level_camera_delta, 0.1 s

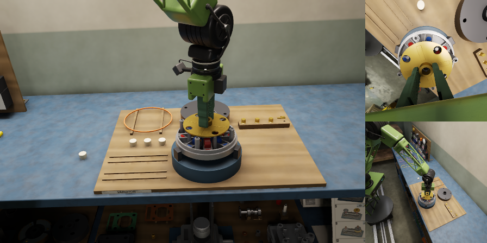R 42 409 674, 0 100 0, 41 0 91, 29. Base. Camera 538, -2 51 86, 100 4 0

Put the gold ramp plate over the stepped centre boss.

R500504500500500500471 B500500500
